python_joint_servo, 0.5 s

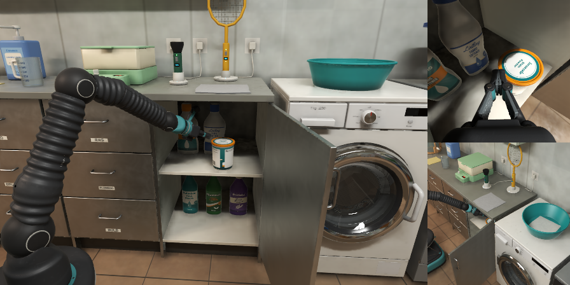R joints 32 23 101 -121 11 -54, 670 -428 636, 65 -61 -46, -68 -73 0, 0. Torso joints 92. Camera -514 -546 1035, 94 7 -34, 7 -100 0
arm.servo_j([0.559, 0.398, 1.757, -2.109, 0.198, -0.937])
arm.gripper.move(0.000)
torso.move(0.092)

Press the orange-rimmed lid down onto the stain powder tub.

arm.servo_j([0.618, 0.471, 1.624, -1.755, 0.204, -1.278])
